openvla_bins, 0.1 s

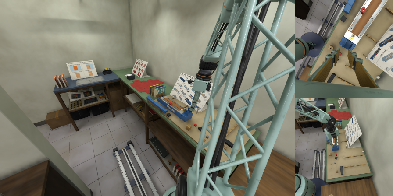R 363 70 783, -1 84 54, 55 -44 71, 37. Base. Camera 648, 0 -85 -53

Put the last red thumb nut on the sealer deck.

136 144 126 128 123 124 53 128 128 128
